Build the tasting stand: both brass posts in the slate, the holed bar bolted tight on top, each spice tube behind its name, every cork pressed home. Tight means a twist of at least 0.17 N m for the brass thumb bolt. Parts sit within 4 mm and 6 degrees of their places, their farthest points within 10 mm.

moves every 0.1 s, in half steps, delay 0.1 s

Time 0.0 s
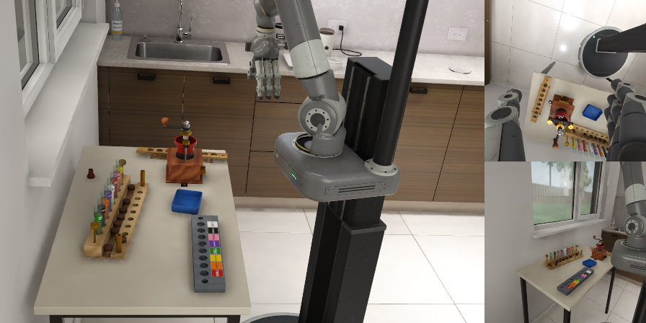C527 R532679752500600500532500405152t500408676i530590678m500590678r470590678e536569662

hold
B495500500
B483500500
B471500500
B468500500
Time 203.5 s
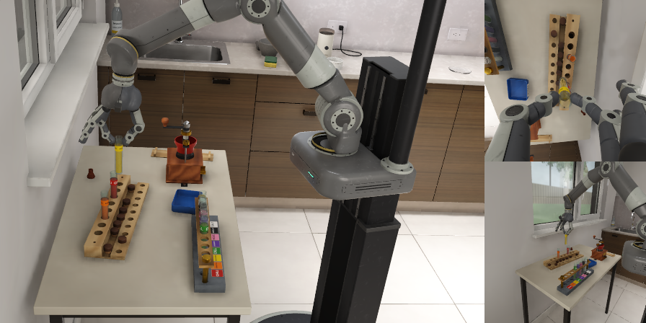C527 R426696650493600500400493499017t500478675i530598675m500518677r470602673e519584643

R546514402499496498500i500497501
R555512410
R564514415500496500500r500497501
R575514424
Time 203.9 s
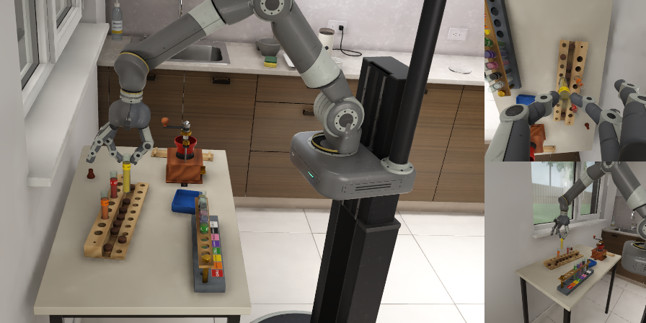C527 R437699629493600500400493497017t500478675i530595676m500518677r470597676e525580635

R584512432500496500500
R590512443
R595512452499498498500
R599514459499496498500
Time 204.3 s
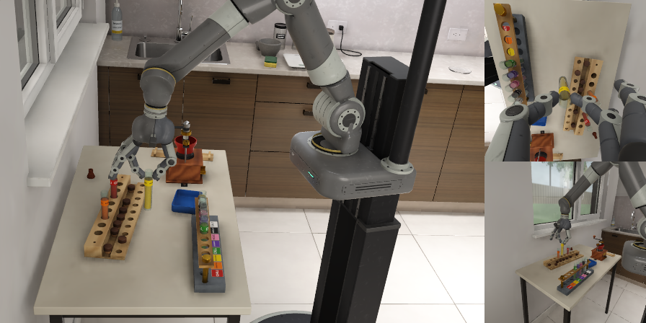C527 R456702615493600500400493494017t500478675i530595676m500518677r470595676e536573630

R603514464
R602514466500498497500
R600516466500496497500
R594522468
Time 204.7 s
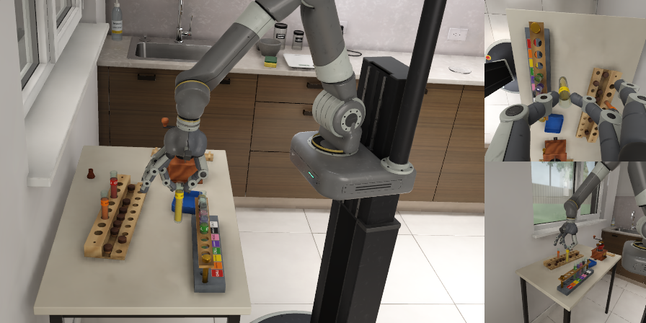C527 R478706607493600499401493492017t500478675i530595676m500518677r470595676e548567629

R586524472
R560526481
R532524489
R513516494
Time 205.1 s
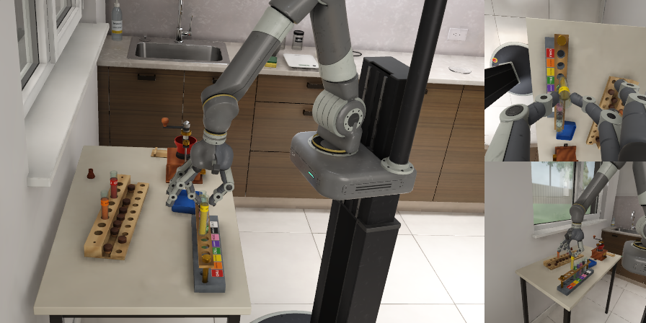C527 R495711601493600499401493491017t500478675i530595676m500518677r470595676e555565629

R504504499
hold
hold
R497500500
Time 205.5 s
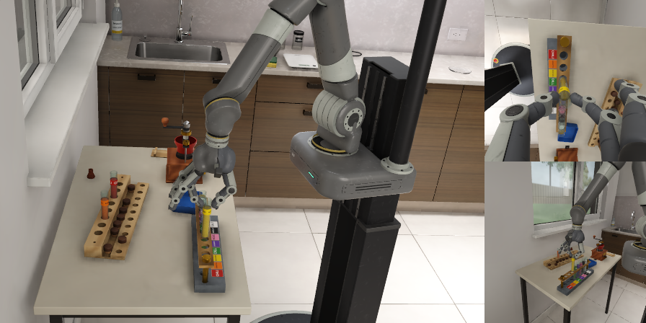C527 R496712601494600499401494491017t500478675i530595676m500518677r470595676e555565628

R499502498
R499508498
R500516500
R500526500
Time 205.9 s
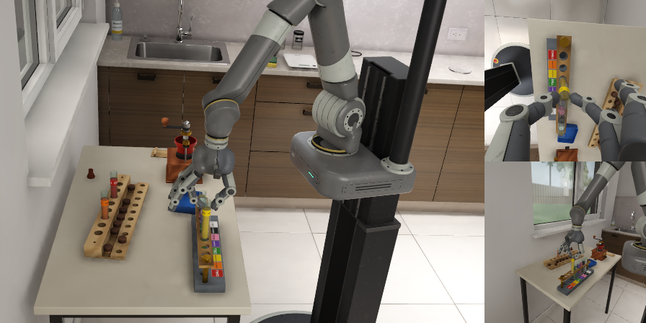C527 R495714601494600499401494491017t500478675i530595676m500518677r470595676e553566627

R500536500
R500544500
R500548500498500501500
R500544500
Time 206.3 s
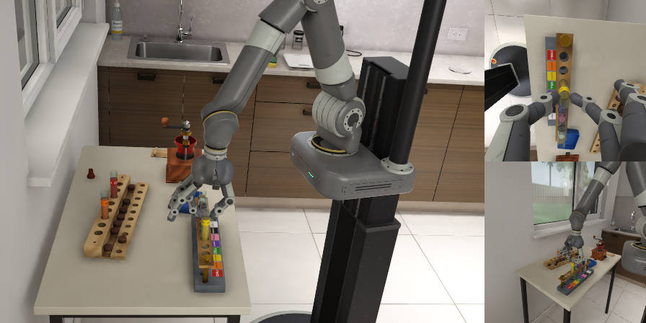C527 R495722601494600499401494491017t500478675i530595676m500518677r470595676e548569624

R500536500
R500528500
R498522501
R501514502
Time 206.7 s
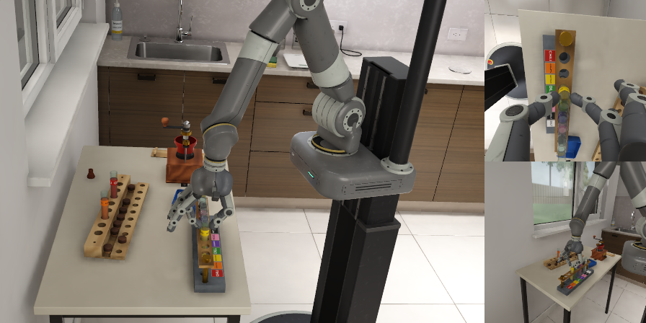C527 R495731601493600499401493491017t500478675i530595676m500518677r470595676e540573620

R500510500
R500504500
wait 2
Rt500508498m500488496
R500498500t500503499m500496499
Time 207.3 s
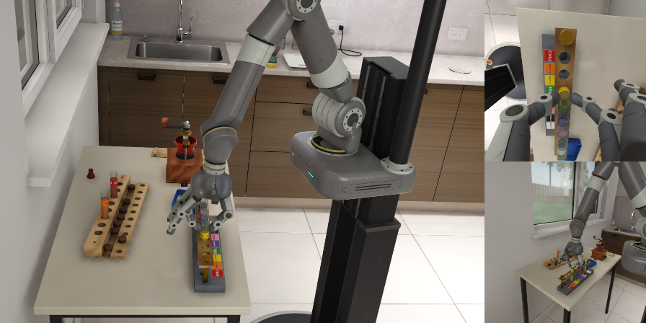C527 R495732601493600499401493491017t500478675i530595676m500519678r470595676e539574619

Rt500499500m500501500
Rt500498500m500502500
Rt500497500m500503500
Rt500496500m500503500
hold
Ri500514492m500503500r500514492
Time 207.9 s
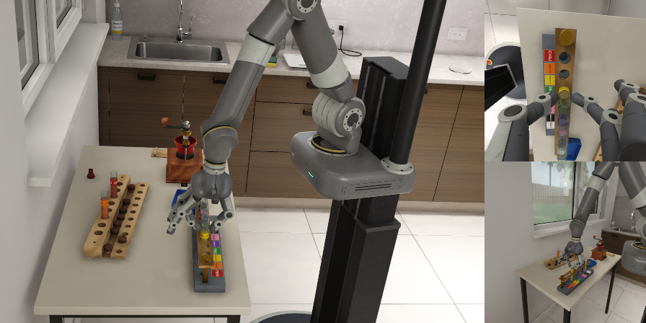C527 R495732601493600499401493491024t500475675i530595676m500522678r470595676e540574620

R500494500t500498500i500517491m500503500r500517491
R498476501i500517490r500517490
R493454504i500514490r500514490
R478434511i500513490m500501500r500513490
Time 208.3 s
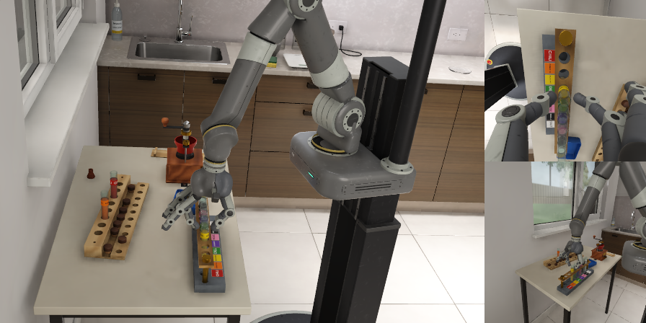C527 R495729601493600499401493491030t500472676i530611668m500526678r470610668e541572621

R458428522500502500500
R436444533502504499500i500506495r500506495
R417466538502504499500
R407490542500504500500
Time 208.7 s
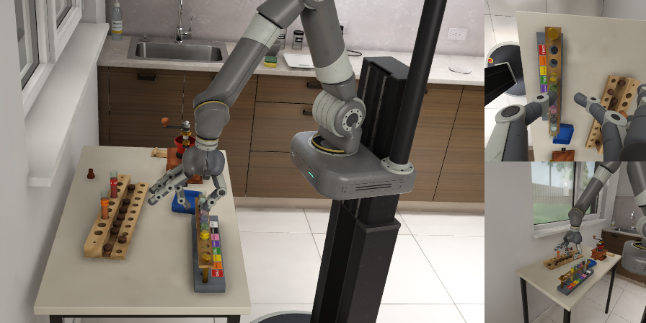C527 R486715605493600499401493492031t500472676i530623658m500526678r470623658e548568627

R405506546500504500500
R408512546501504502500
R408512546501504502500
R408512546501504502500
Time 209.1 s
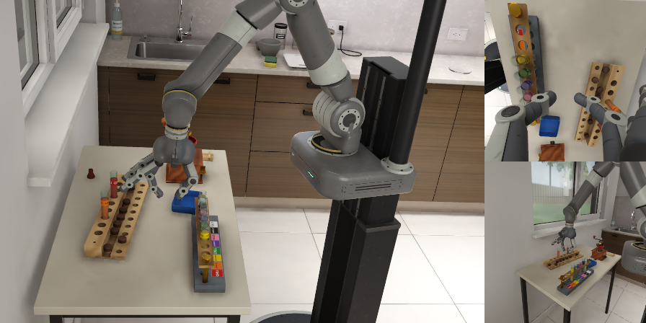C527 R463715616494600499400493496031t500472676i530624657m500526678r470624657e533575630

R408512546500506503500
R407512544
R407512544500504503500
R407514544501504502500
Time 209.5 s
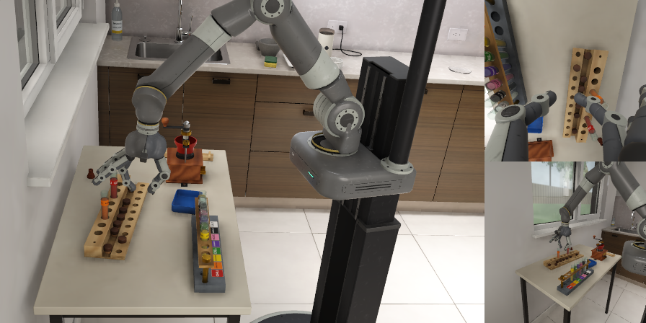C527 R445718625493600500400493499031t500472676i530624657m500526678r470624657e523582632

R409516545500504500500
R414520541498504501500
R426526536500504503500
R450528524
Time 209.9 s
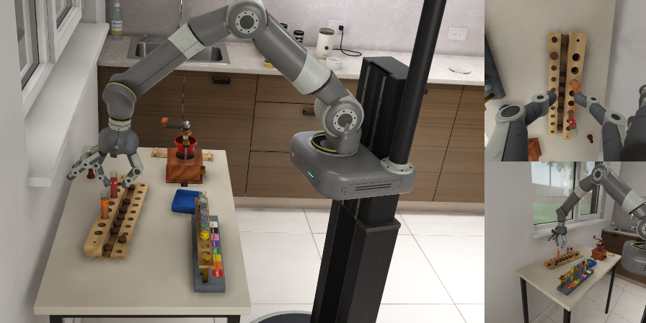C527 R425722635494600500400494502031t500472676i530624657m500526678r470624657e509594636

R473524512
R491512505
R498502501
hold
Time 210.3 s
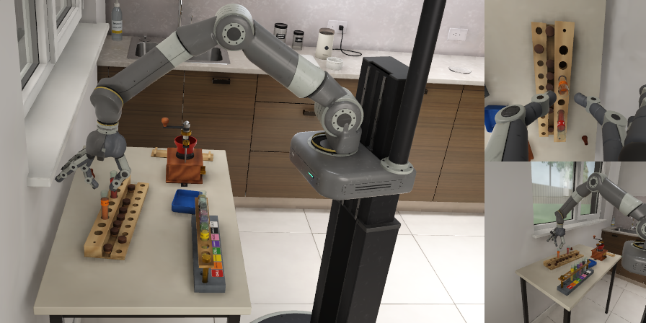C527 R418726639493600500400493503031t500472676i530624657m500526678r470624657e504601637

hold
R502512499
R503524497
R503530497
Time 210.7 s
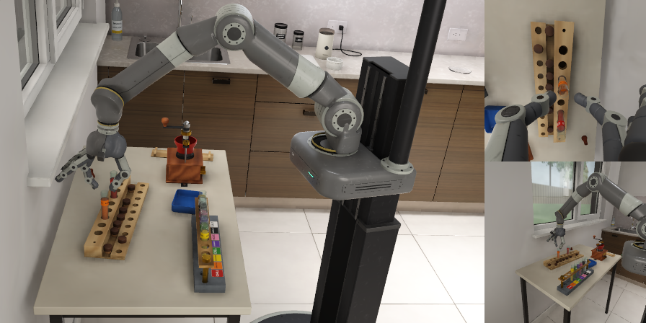C527 R418727639493600500400493503031t500472676i530624657m500526678r470624657e504602637

R500528497t500503500m500496500
R500522500t500507500m500493500
R500516500t500503499i500499501m500495498r500499501
R500510500t500502500i500501500m500497500r500501500
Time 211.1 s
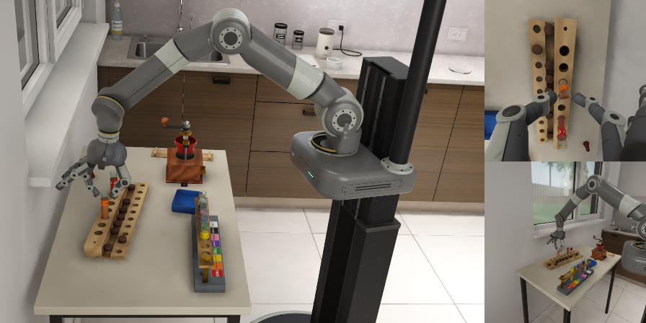C527 R418733638493600500400493503026t500474676i530624657m500523678r470624657e502604637

Rt500504500m500496500
Rt500503501m500497501
Rt500499500m500499500
Rt500502499i500497503m500494498r500497503
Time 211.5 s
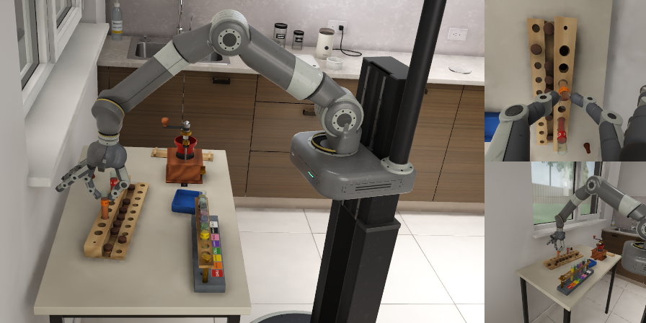C527 R418735638493600500400493503020t500477676i530625656m500520678r470625656e501605637

Rt500507497i500493506m500488495r500493506
R500496500t500510496i500493506m500485494r500493506
R500480500i500492506r500492506
R500462500t500511497i500492506m500485495r500492506
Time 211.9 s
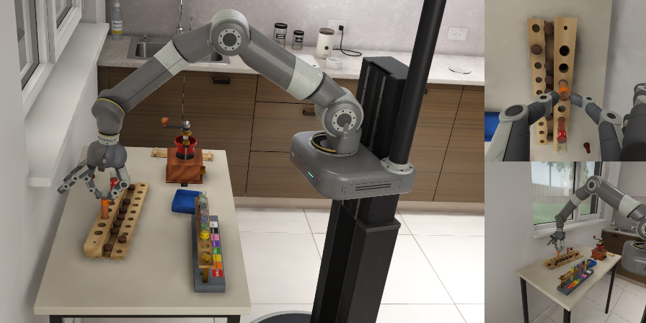C527 R418733638493600500400493503017t500478675i530618663m500518677r470618663e502604637

R501458502i500492506r500492506
R501460502i500492505m500485494r500492505
R502464499i500492505m500484494r500492505
R508468494t500510496i500492505r500492505
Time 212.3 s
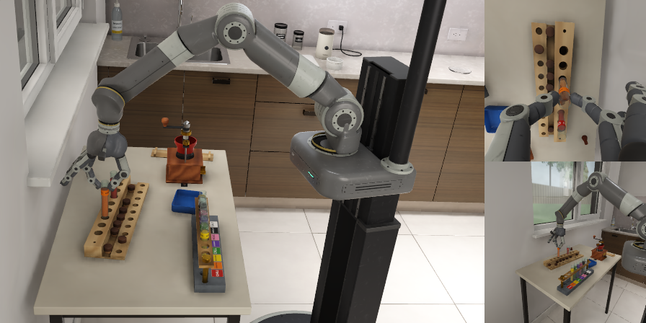C527 R418725638493600500400493503017t500478675i530608669m500518678r470608669e504601637

R521474488i500492505r500492505
R537480479
R560482466502498499500
R581484453502496499500
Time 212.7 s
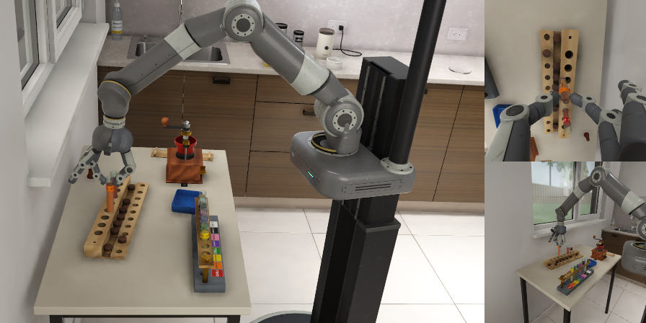C527 R424720635492600500400492503016t500479675i530600674m500518678r470600674e509595636

R591484447500496500500
R593482446499496498500
R593482446500494497500
R593484446500494497500
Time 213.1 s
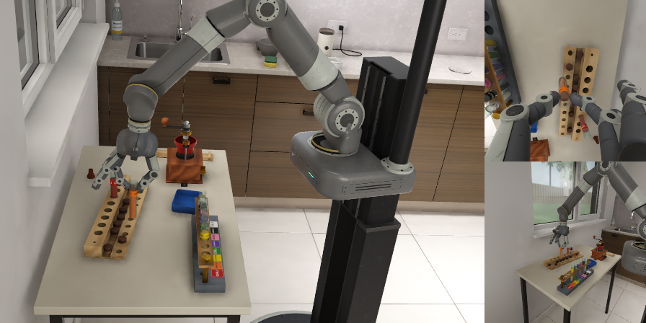C527 R444716623492600500400492499016t500479675i530600675m500518678r470600675e521583631

R594484444500496497500
R596482446499496498500
R594482447500494500500
R593484446502494499500
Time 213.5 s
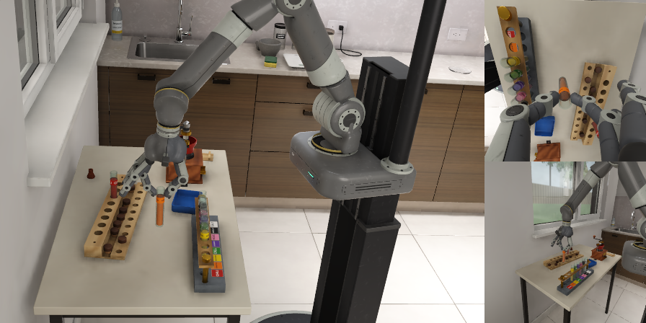C527 R468712609492600500400492494016t500479675i530600675m500518678r470599675e539572627

R593484446500494497500
R591486447
R588494450499496498500
R581502453
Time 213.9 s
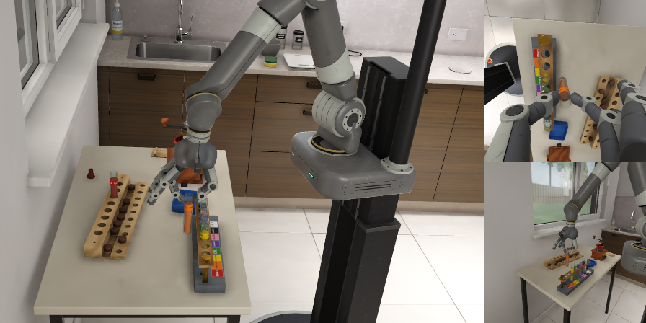C527 R485709599492600499401492492016t500479675i530600675m500518678r470599675e550568627

R555512467
R531518481
R512514493
hold
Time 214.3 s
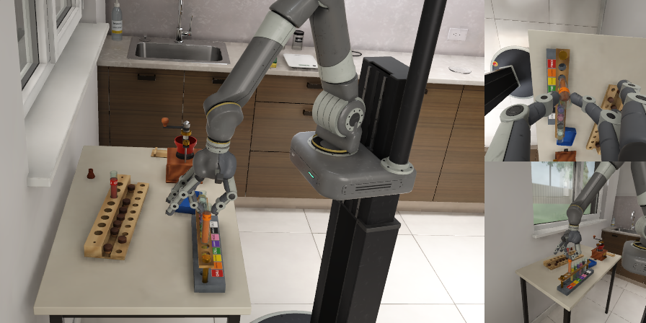C527 R496712592493600499401493490016t500479675i530600675m500518678r470599675e555566625

hold
hold
R499500498
R500502497
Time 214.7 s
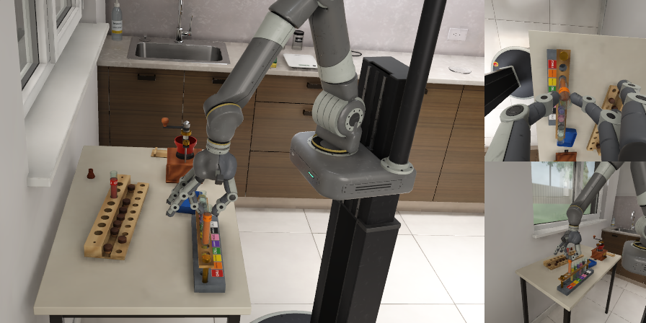C527 R496712592493600499401493490016t500479675i530600675m500518678r470599675e554566625

R502508499
R500516500
R500526500
R500536500
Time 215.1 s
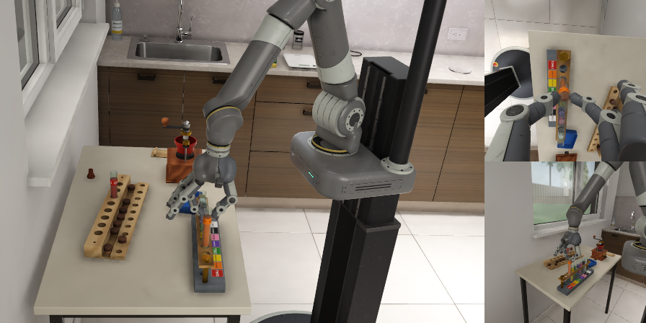C527 R496716592493600499401493490016t500479675i530600675m500518678r470599675e552568623

R500544500
R500548500
R500546500
R500538500
